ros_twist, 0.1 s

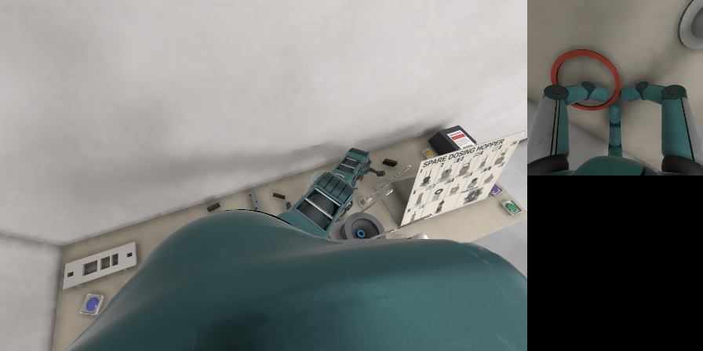R 348 -510 758, 0 0 -100, -27 96 0, 21, tips 0 -19 136, 17 10 136, -16 9 136. Base. Head -20 62. Camera 90 -22 1559, 44 -16 -88, -34 -94 0

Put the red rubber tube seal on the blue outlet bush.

twist: {linear: {x: 0.000, y: 0.000, z: 0.000}, angular: {x: 0.00, y: 0.00, z: 0.00}}
gripper: {position: 0.012}
thumb: {thumb_x: 0.000, thumb_y: 0.010, thumb_z: 0.001}
index: {index_x: 0.000, index_y: 0.000, index_z: 0.000}
middle: {middle_x: 0.000, middle_y: 0.000, middle_z: 0.000}
cmd_vel: {linear: {x: 0.000, y: 0.000}, angular: {z: 0.00}}
head: {pan: 0.00, tilt: 0.00}
